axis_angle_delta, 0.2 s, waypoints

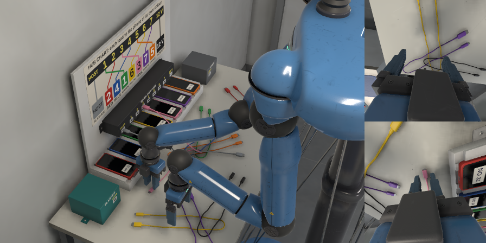R 495 91 819, 0 0 -100, 99 -13 0, 26. L 330 202 887, 0 0 -100, 0 -100 0, 94. Base. Camera -89 1055 2106, 33 -68 -66, -90 -44 1

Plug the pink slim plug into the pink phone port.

right position: 0.1 -0.2 -2.6; rotation: 0.28 -0.66 -0.69 0.2
left position: 0.0 0.0 0.0; rotation: -0.97 -0.12 0.20 0.4
base: 0.1 0.0 0.0
